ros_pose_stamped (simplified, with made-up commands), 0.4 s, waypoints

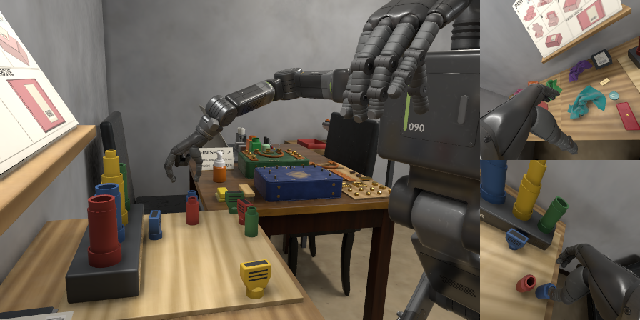R 385 -549 140, 0 0 -100, 86 -52 0, 51, tips 15 13 125, 24 80 125, 7 80 125, -10 40 66, -22 39 60. L 467 160 406, 0 0 -100, -100 0 0, 96, tips 15 12 123, 21 -106 124, 4 -106 125, -13 -107 122, -28 -104 102. Base. Camera 821 406 434, -54 -81 -22, -84 55 2
right_pose: {position: {x: 0.3853, y: -0.5492, z: 0.1398}, orientation: {x: -0.871, y: -0.491, z: -0.001, w: 0.000}}
right_gripper: {position: 0.0513}
right_thumb: {thumb_x: 0.0153, thumb_y: 0.0134, thumb_z: 0.1246}
right_index: {index_x: 0.0235, index_y: 0.0798, index_z: 0.1252}
right_middle: {middle_x: 0.0065, middle_y: 0.0797, middle_z: 0.1254}
right_ring: {ring_x: -0.0098, ring_y: 0.0400, ring_z: 0.0661}
right_little: {little_x: -0.0215, little_y: 0.0388, little_z: 0.0596}
left_pose: {position: {x: 0.4667, y: 0.1596, z: 0.4061}, orientation: {x: -0.707, y: 0.707, z: 0.000, w: 0.000}}
left_gripper: {position: 0.0960}
left_thumb: {thumb_x: 0.0151, thumb_y: 0.0120, thumb_z: 0.1231}
left_index: {index_x: 0.0211, index_y: -0.1057, index_z: 0.1242}
left_middle: {middle_x: 0.0040, middle_y: -0.1062, middle_z: 0.1253}
left_ring: {ring_x: -0.0125, ring_y: -0.1069, ring_z: 0.1216}
left_little: {little_x: -0.0281, little_y: -0.1044, little_z: 0.1022}
base: {forward: 0.0000, left: 0.0000, turn_left: 0.000}

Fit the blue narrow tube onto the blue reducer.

right_pose: {position: {x: 0.3579, y: -0.5582, z: 0.1109}, orientation: {x: -0.866, y: -0.500, z: -0.001, w: 0.001}}
right_gripper: {position: 0.0516}
right_thumb: {thumb_x: 0.0152, thumb_y: 0.0137, thumb_z: 0.1246}
right_index: {index_x: 0.0235, index_y: 0.0800, index_z: 0.1252}
right_middle: {middle_x: 0.0066, middle_y: 0.0798, middle_z: 0.1255}
right_ring: {ring_x: -0.0099, ring_y: 0.0401, ring_z: 0.0656}
right_little: {little_x: -0.0213, little_y: 0.0388, little_z: 0.0597}
left_pose: {position: {x: 0.4664, y: 0.1596, z: 0.4062}, orientation: {x: -0.707, y: 0.707, z: 0.000, w: 0.000}}
base: {forward: -0.0001, left: 0.0000, turn_left: 0.000}
